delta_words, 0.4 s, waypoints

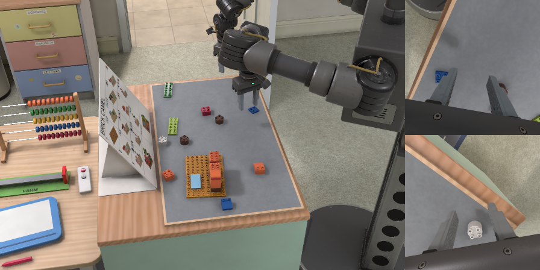R 69 1162 1774, 0 100 0, 52 0 86, 48. L 142 1131 1474, 1 100 0, -90 1 -43, 48. Base. Camera 2035, -1 65 76, 100 2 0

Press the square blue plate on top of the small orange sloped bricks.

R right 0 tipaway 0 L right 30 down 40 away 81 ccw 5 B500500500
